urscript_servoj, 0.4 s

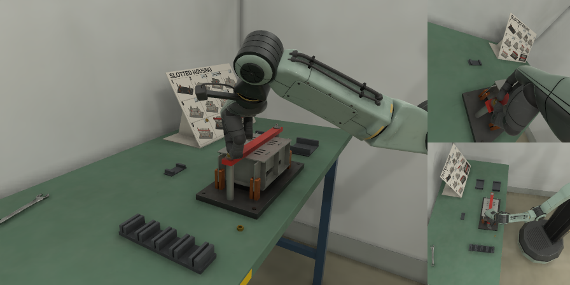R joints 1 33 85 -39 -104 64, 697 -133 127, 1 -4 -100, 19 -98 4, 0, tips 22 41 129, 25 68 131, 9 54 76, -13 52 68. Torso joints 657. Base. Camera 677 523 390, 9 -94 -33, -100 -9 -2
servoj([0.0133, 0.5695, 1.4750, -0.6878, -1.8089, 1.1130])
rq_move(255)
set_thumb([0.022, 0.041, 0.129])
set_index([0.025, 0.068, 0.131])
set_middle([0.009, 0.054, 0.076])
set_ring([-0.013, 0.052, 0.068])
set_torso([0.657])
set_base([0.000, 0.000, 0.0000])

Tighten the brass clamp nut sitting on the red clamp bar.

servoj([0.0136, 0.5728, 1.4673, -0.6828, -1.8076, 1.1134])
rq_move(244)
set_thumb([0.022, 0.038, 0.129])
set_index([0.024, 0.072, 0.131])
set_middle([0.009, 0.054, 0.075])
set_base([0.000, 0.000, 0.0003])
